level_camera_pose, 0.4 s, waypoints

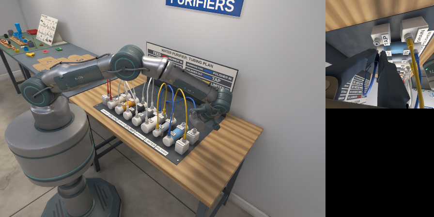R 183 605 745, -23 84 49, -94 -6 -34, 10. Base. Camera 727, 2 57 82, 100 -4 0
R546651436477584549406494466010 B500500500

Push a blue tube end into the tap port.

R547656437475585547406492466000
